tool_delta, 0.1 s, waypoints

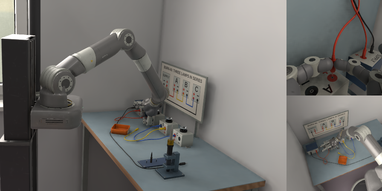R 47 647 2018, -29 72 63, -30 -69 66, 1, tips 0 -15 158, 30 95 176, 0 9 161, -30 95 176. Camera 1487, 2 24 97, 100 -7 0

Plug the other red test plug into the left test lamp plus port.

R493500499500500501499t500518487i500501499m500471478r500500500
